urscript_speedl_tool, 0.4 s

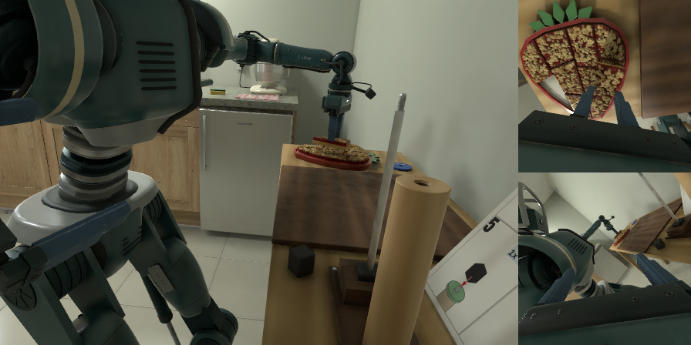R -153 93 257, 43 0 90, 72 60 -34, 110. L 238 226 982, -1 100 0, -51 -1 -86, 37. Base. Camera 314, 2 34 94, 100 -5 0

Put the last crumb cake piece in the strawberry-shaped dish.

speedl(in_tool([0.000, 0.000, 0.000, 0.00, 0.00, 0.00]), a=5) # right
rq_move(0) # right
speedl(in_tool([-0.073, -0.119, 0.010, -0.01, 0.01, -0.74]), a=5) # left
rq_move(181) # left
set_base([0.000, 0.000, 0.000])
